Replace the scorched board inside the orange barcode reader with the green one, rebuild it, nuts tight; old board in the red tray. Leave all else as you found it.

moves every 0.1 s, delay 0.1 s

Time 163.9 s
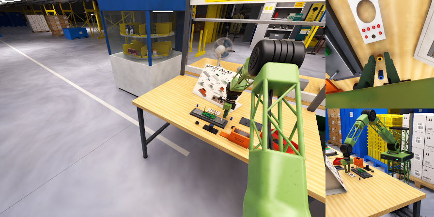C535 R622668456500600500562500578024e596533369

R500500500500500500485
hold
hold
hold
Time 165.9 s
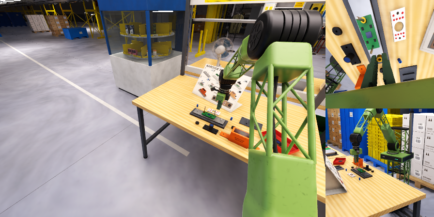C535 R600643446501600500562499578013e582513355

R491497496
R496499498
R498500499
R499500500
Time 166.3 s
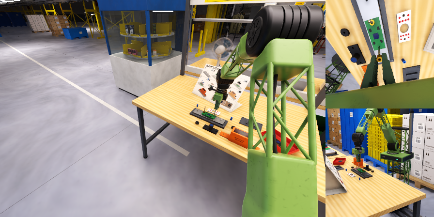C535 R596642445500600500562500578013e579511353

R499500500
hold
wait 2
R501503500
R501506500
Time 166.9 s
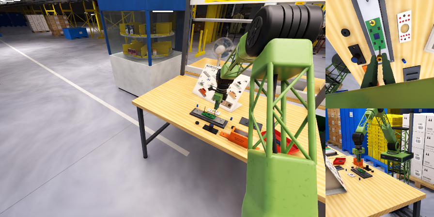C535 R596642445500600500562500578013e579511353

R501508500
R500509500
R500512500
R500514500
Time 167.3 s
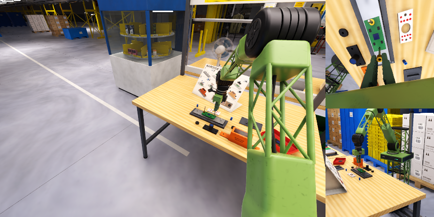C535 R596645445500600500562500578013e579512354

R500518499
R500522500
R500523500
R500519500
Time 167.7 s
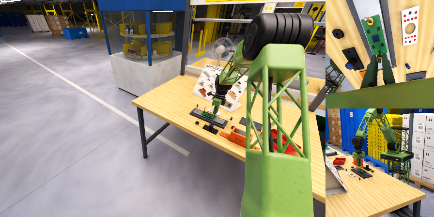C535 R596653445500600500562500578013e580515358

R500512500
R500507500
R500503500
R500501500
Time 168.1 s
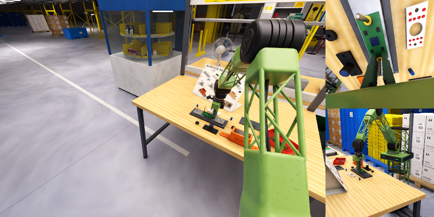C535 R596659445500600500562500578013e580518360

R500501500
hold
hold
hold
R500500500500500501511
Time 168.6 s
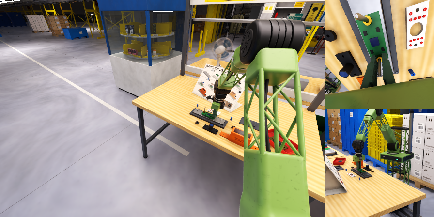C535 R596660445500600500562500578013e580519360

hold
hold
hold
R500497500
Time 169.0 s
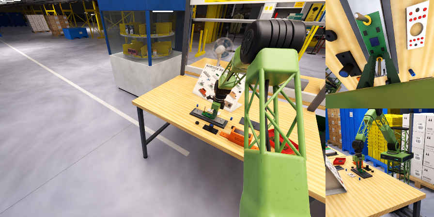C535 R596660445499600500562500578024e581519360

R500492500
R500483500
R500472500
R500462499
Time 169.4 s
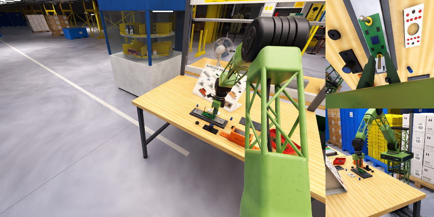C535 R596654444499600500562500578024e580517359

R500457499
R495466491500500500530
R488483476
R482503465
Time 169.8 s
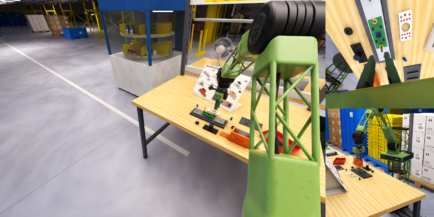C535 R595639441499600500562500578029e578509350

R481520462
R482526464
R484524468
R488517476
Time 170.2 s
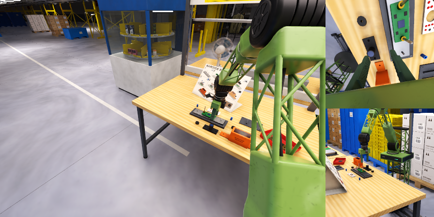C535 R587647425500600500562500578054e574503344

R493511486
R497506493
R498503497
hold
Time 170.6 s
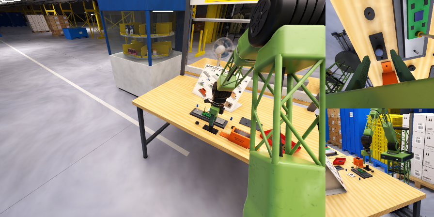C535 R584651420500600500562500578054e573502343

R500500499
hold
hold
hold
R500504500
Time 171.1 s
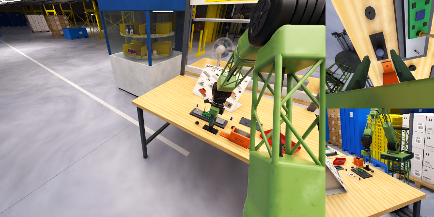C535 R584651419499600500562500578054e573502343

R500510500
R500518500
R500524500500500499500
R500526500
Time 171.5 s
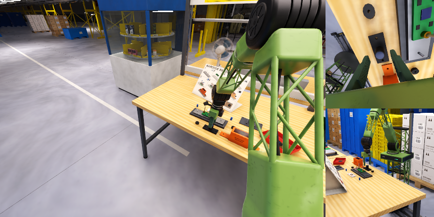C535 R584657419500600500562500578054e573504346

R500524500
R500518500
R500512500
hold
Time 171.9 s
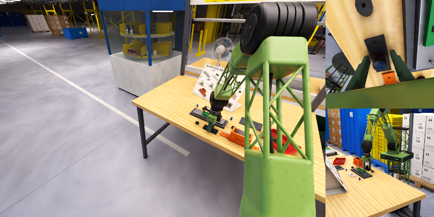C535 R584666419500600500562500578054e574509352

R500501499
R500500500500500500485
hold
R500500500
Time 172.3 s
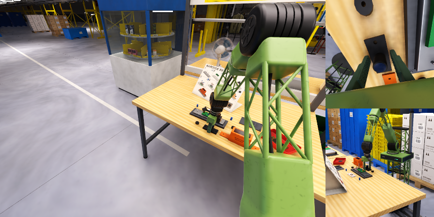C535 R584667419500600500562500578049e574510352

hold
hold
R500500500500500500494
R500499500
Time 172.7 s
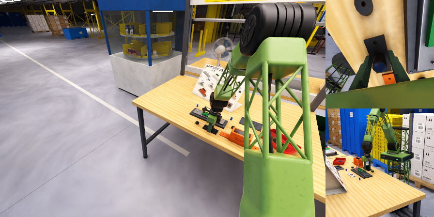C535 R584667419500600500562500578043e574510352

R500495500
R500489500
R500479500
R500470501
